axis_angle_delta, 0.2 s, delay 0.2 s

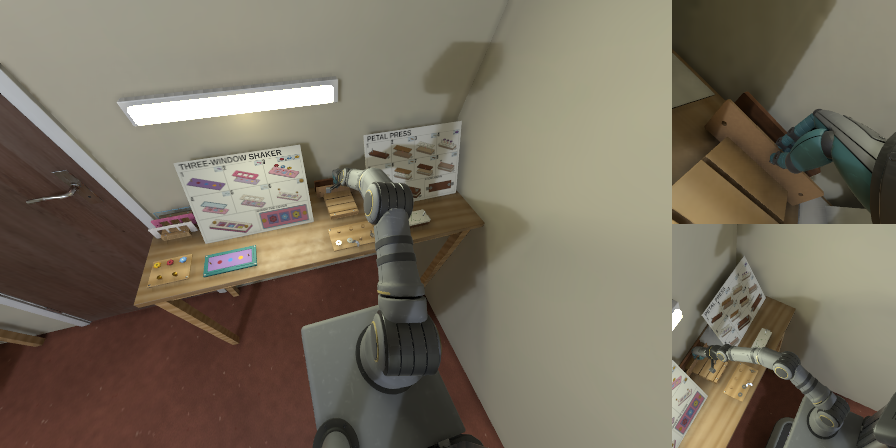R 718 -56 881, 24 0 -97, 97 -1 24, 0, tips 13 32 104, 18 44 106, 3 46 105. Base. Camera 13 139 1543, 59 -16 -79, -26 -96 0

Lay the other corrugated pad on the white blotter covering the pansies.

position: 0.0 0.0 2.2; thumb: 0.1 1.1 -0.4; index: -0.1 -0.8 -0.3; middle: 0.0 -0.1 0.0
base: 0.0 0.0 0.0
